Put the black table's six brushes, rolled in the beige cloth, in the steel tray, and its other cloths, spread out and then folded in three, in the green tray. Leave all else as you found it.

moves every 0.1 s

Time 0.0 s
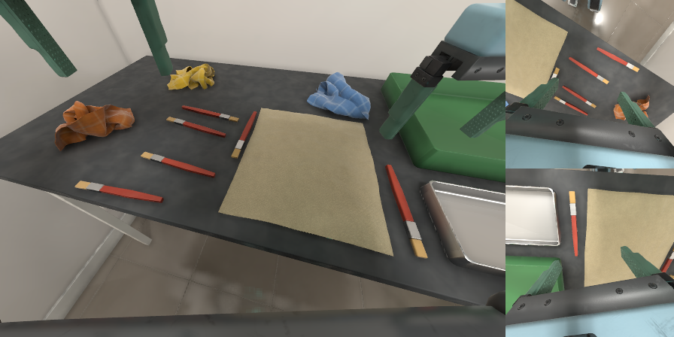C552 R562541297500600500400500498110e625511261 L458523306499600499400499498110e396497271 E498552

hold
E490498
E466494
E433488
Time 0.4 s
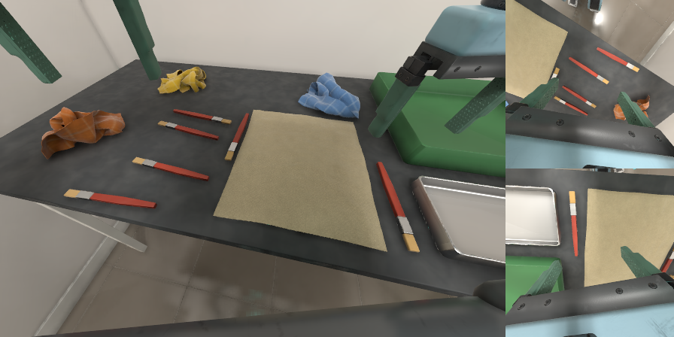C551 R556541301500600500400500490110e623511270 L452524302499600499400499491110e393497263 E494551

E401482
E380478
E375477
E386479
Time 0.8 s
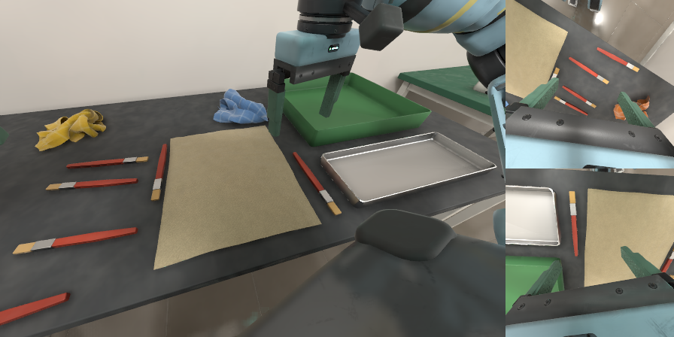C546 R516543319500600500417500444110e589513324 L424525270500600499417499444110e391499207 E465546

E412484
E447490
hold
hold
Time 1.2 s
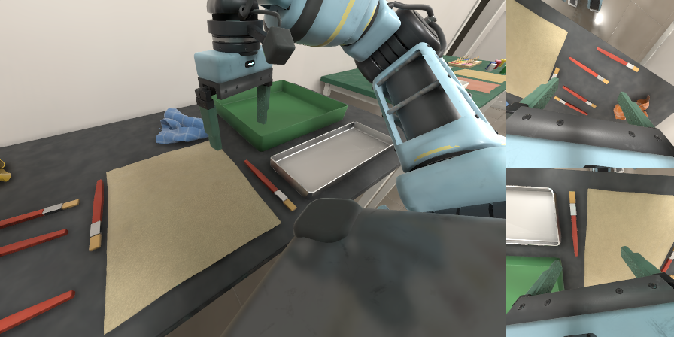C543 R494544320500600500433500426110e563514342 L416526250500600499433499426110e399500181 E452543

hold
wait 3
E503500
E516500
E540500
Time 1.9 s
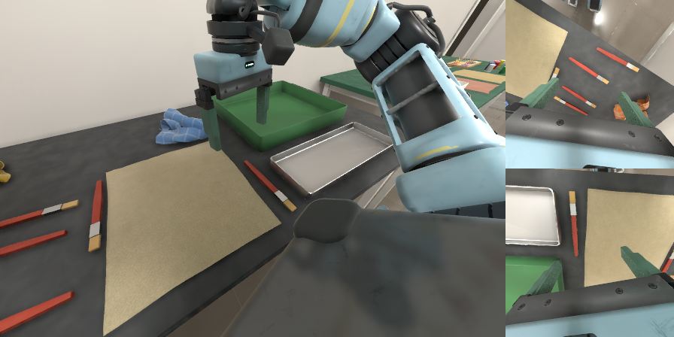C543 R495544320500600500432500426110e565514341 L417526251500600499432499426110e399500182 E452543

E571500
E601500
E627500
E646500
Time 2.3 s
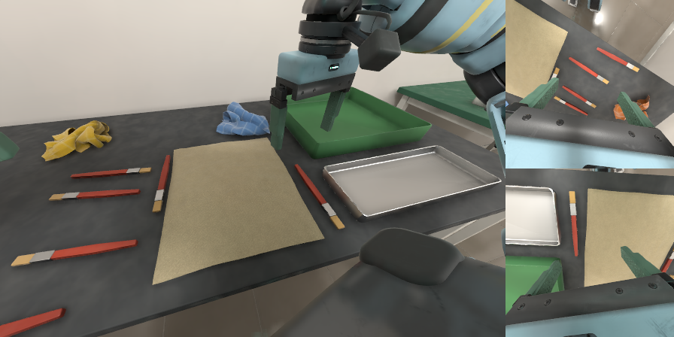C543 R529544315500600500410500457110e602514308 L431526280500600499410499457110e388500223 E474543

E657500
E659500
E653500
E638500
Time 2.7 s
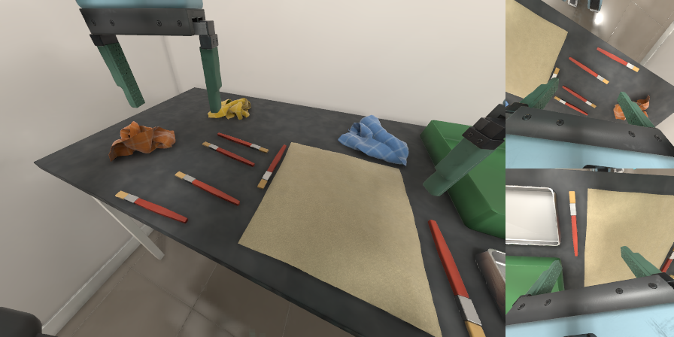C543 R577544277500600500403500524110e629514225 L478526312499600500403499524110e409500295 E513543

E615500
E586500
E553500
hold
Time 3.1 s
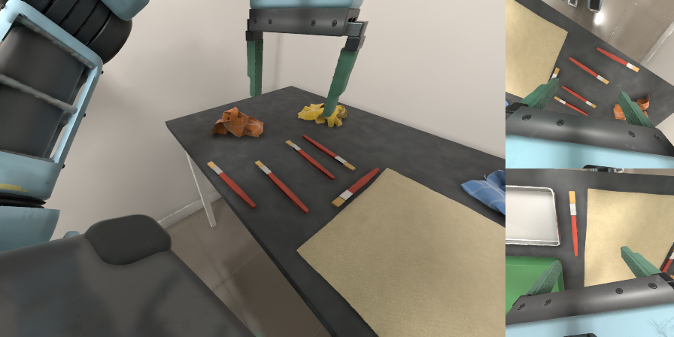C543 R589544240500600500422500562110e615514172 L515526313499600500422499562110e445500326 E538543

hold
hold
hold
hold
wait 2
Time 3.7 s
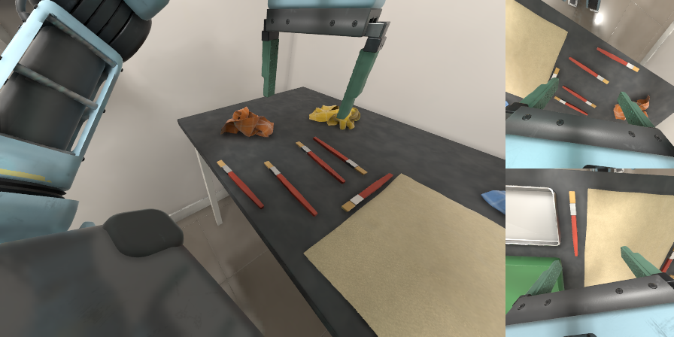C543 R590544237500600500424500565110e613514168 L518526313499600500424499565110e448500328 E540543

B497501492
B490503477
B483506460
B477509447
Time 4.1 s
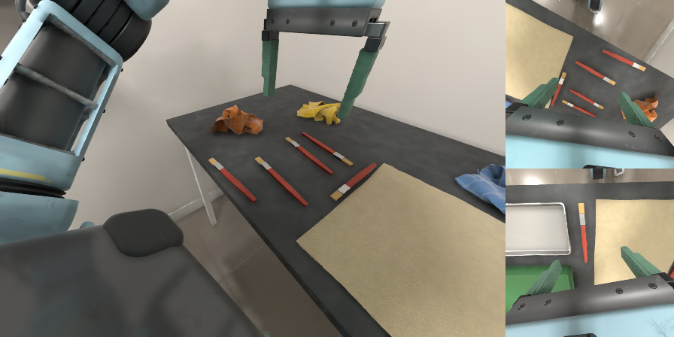C543 R590544237500600500424500565110e615513172 L518526313499600500424499565110e446500328 E540543

B474510440
B474509440
B478508447
B484506461
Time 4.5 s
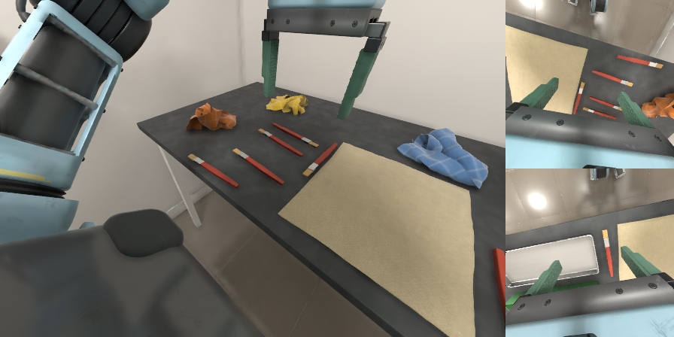C543 R590544237500600500424500565110e615514171 L518526313499600500424499565110e447500328 E540543

B491503479
hold
hold
hold
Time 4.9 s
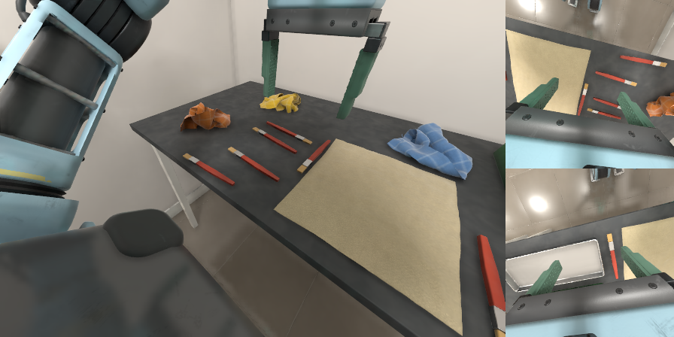C543 R590544237500600500424500565110e613514168 L518526313499600500424499565110e448500328 E540543

hold
hold
hold
hold
E492501
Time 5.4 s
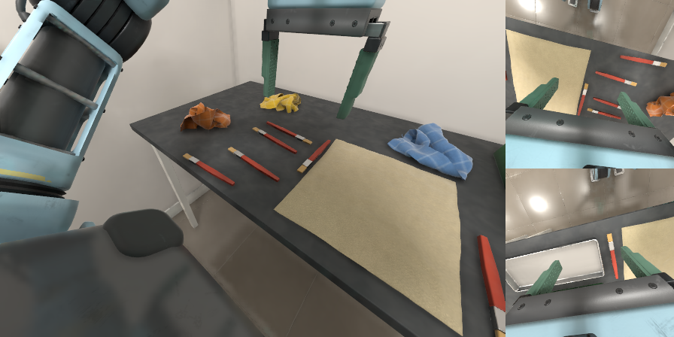C543 R590544237500600500424500565110e613514168 L518526313499600500424499565110e448500328 E540543

E468503
E435505
E406508
E393509
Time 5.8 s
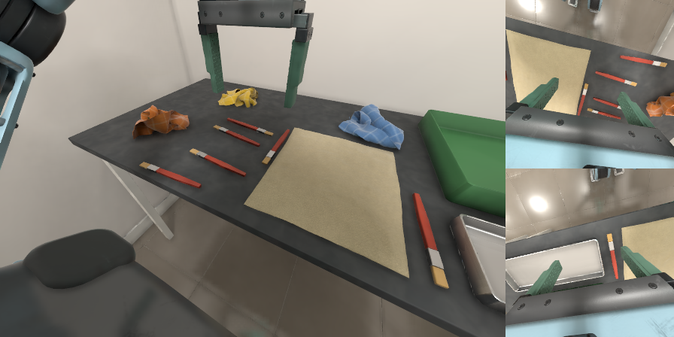C545 R584543262500600500409500541110e626513202 L494526315499600500409499541110e423499310 E524544

E400508
E427506
hold
hold
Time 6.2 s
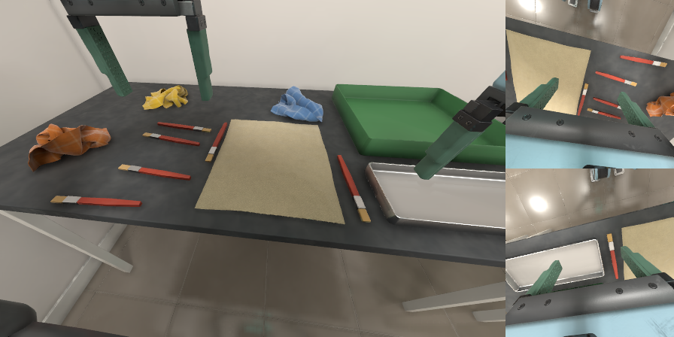C546 R570543287500600500401500512110e628513242 L468525309499600500401499512110e402499284 E506546

hold
hold
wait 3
R499502502500500500490 L500504504500500500490
R497505505500500500481 L501508509500500500481
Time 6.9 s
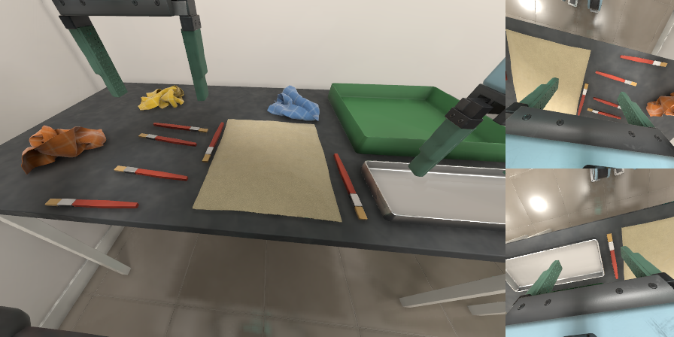C546 R569543288500600500401500511109e628513244 L467526310499600500401499511110e402499283 E506546

R495509509 L501515515
R494513513500499500486 L502521521500500500485
R492516516 L502526528
R490518518500500500490 L502530532500501500490
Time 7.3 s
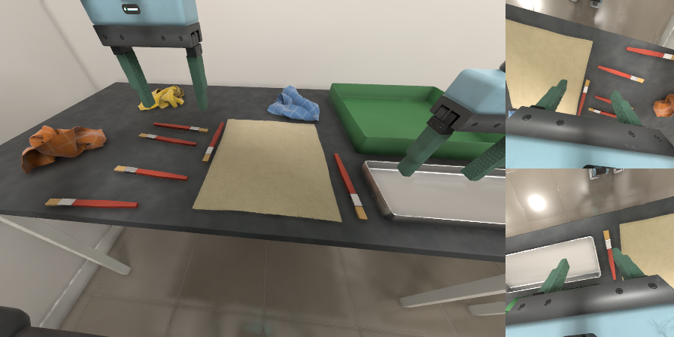C546 R567548293500600500400500510081e626514248 L468535319499600499401499511081e403504287 E506546

R489520520 L503534535e508515511
R489521522500499500491 L503536537501500500490
R489522522 L503537538501500500500
R489523522500499500490 L503537538501501500491
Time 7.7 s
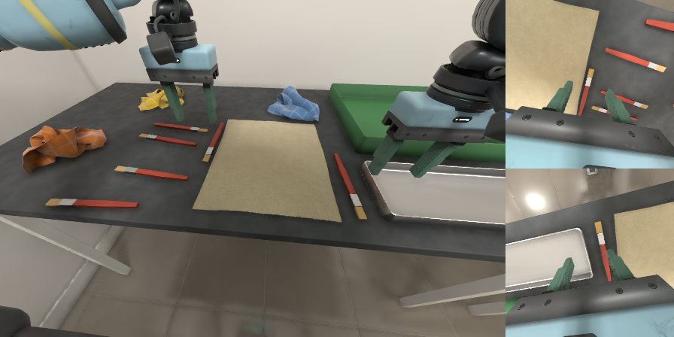C546 R562558302500600499400500509061e622517256 L470550335499600499401499512061e408512292 E506546

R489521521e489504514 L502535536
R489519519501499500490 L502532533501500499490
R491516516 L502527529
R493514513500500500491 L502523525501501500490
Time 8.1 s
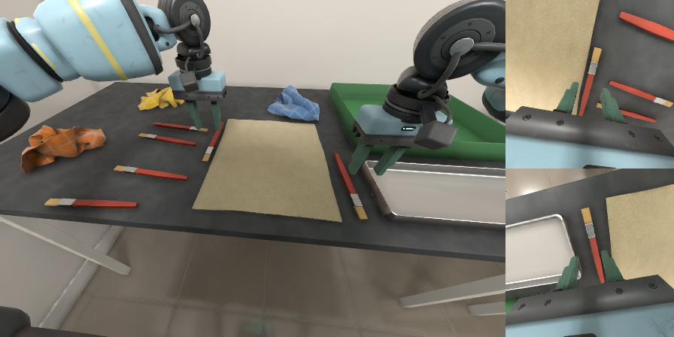C546 R557566310500600500400500508041e617519262 L471564349500600500401500512042e415520297 E506546

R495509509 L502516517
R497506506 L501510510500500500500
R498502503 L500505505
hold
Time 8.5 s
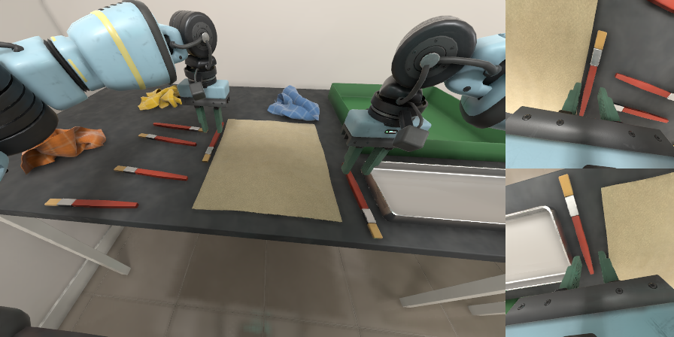C546 R556569313500600499400500508032e615520264 L471569354500600499401500513032e419523298 E506546

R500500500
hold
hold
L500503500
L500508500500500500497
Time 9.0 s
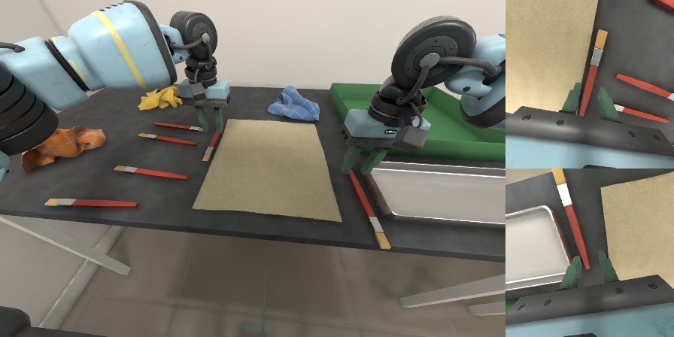C546 R556569313500600500400500508032e615520264 L471570354500600500401500513032e419523298 E506546

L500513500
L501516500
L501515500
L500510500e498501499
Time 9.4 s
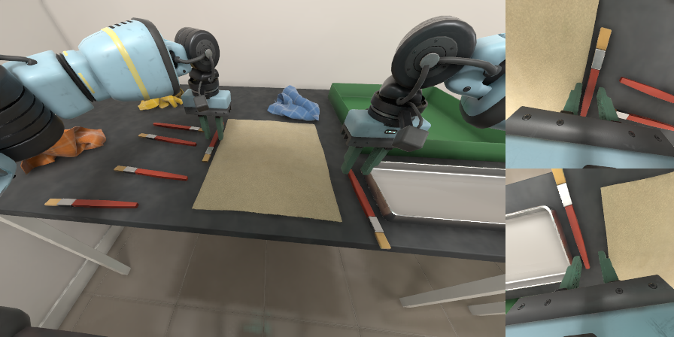C546 R556569313500600500400500508032e615520264 L472576354500600500401500513029e419526299 E506546

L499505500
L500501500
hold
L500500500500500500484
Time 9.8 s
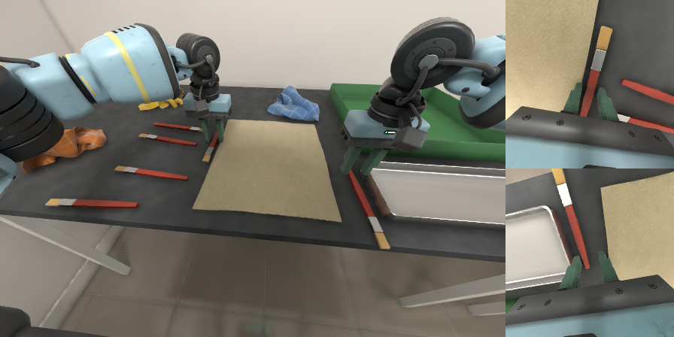C546 R556570313500600500400500508032e615521264 L471578355500600500401500513029e418526299 E506546

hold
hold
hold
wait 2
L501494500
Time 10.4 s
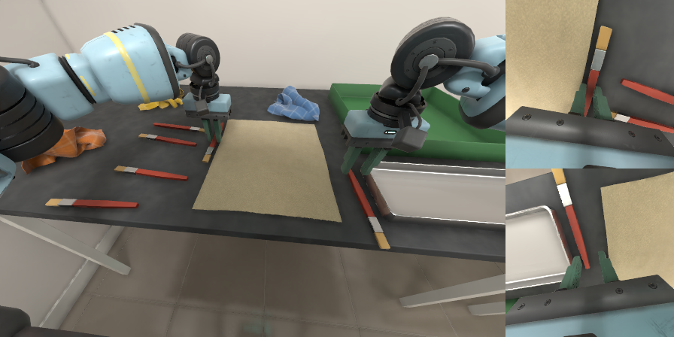C546 R556570313500600500400500508032e615521264 L471578354500600500401500513015e418526299 E506546

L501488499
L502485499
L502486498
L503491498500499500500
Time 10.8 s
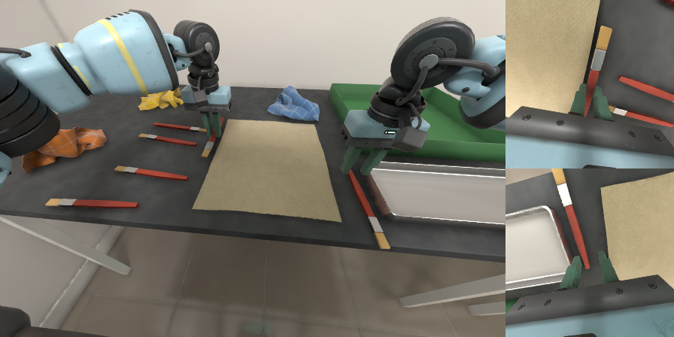C546 R556570313500600500400500508032e615521264 L472572354500600500401500513015e419523299 E506546

R500500499 L503496497500498500500
L504498496500496500500
R501500498 L504498496500495500500
R501500497 L505498495500493500500
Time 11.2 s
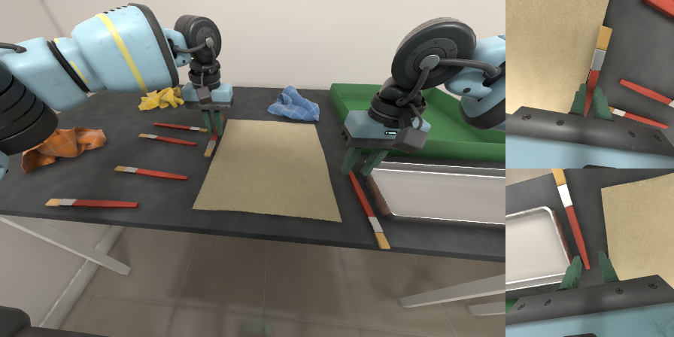C546 R556570313500600500400500508032e615521264 L474571352500600500400500508015e419523298 E506546

R501500496500499500497 L506498494500491500500
R500500495500499500497 L507499493500490500500
R500500495 L508499492500489500500
R501500495 L508499492500487500500
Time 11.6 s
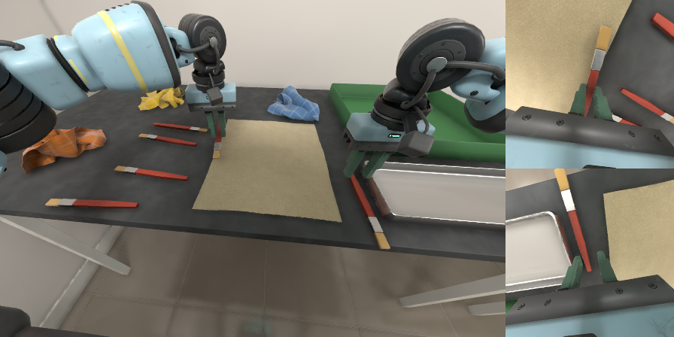C546 R556570311500600500400500507029e616521263 L477570349500600500400500492015e420522298 E506546

R501500494 L508499491500486500500
R501500494 L509499490500485500500
R501500494 L510499490500484499500
R502500493 L510499490500483499500
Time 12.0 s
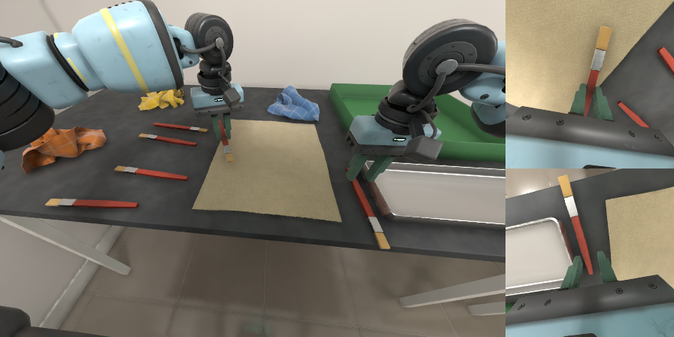C546 R556570308500600500400500507029e618521262 L481570345500600500405500470015e420521298 E506546

R502500493 L510499489499483500500
R501500493 L511499489499483500500e503493498
R501501493 L511499489500483500500
R501500494 L511499488500482500500
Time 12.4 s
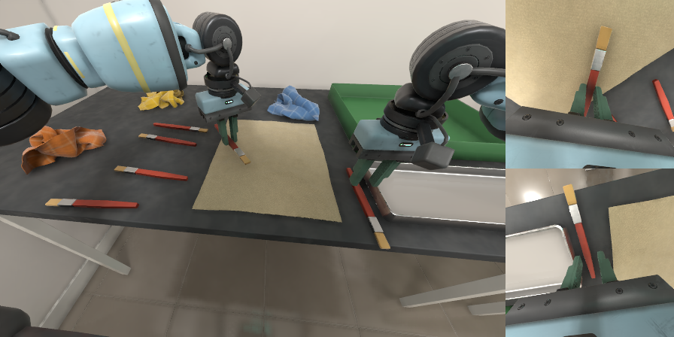C546 R557570305500600500400500507029e619521260 L485569340500600500416500446015e421518298 E506546

R501500494 L512499488500482500500
R501500494 L512499488500482500500
R501501494 L512500487500482500500
R501501494 L512500487500482499500
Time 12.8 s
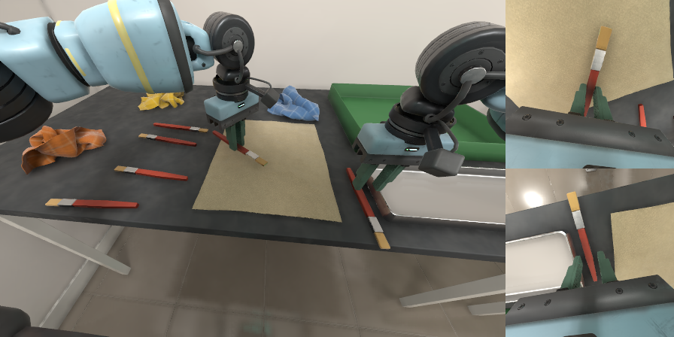C546 R557570302500600500400500507029e620521259 L490569335499600500434500425015e423517297 E506546

R501500495500499500497 L513500488500483499500
R501500496 L513499488499484500500
R501501496 L513500487499484500500
R500501497 L513500488500485500500
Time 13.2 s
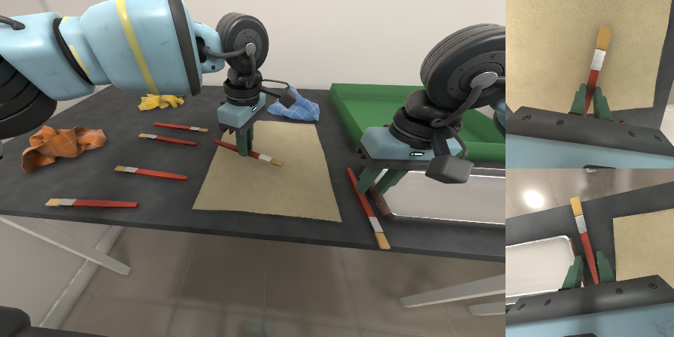C546 R558570300500600500400500506026e622522257 L496569329500600500455500411015e426515297 E506546

R500500498 L512500488500486500500
R500500498 L513500488500487500500
R501501498 L514500488500488500500e509493498
R500503499e501500499 L515503487500488500500
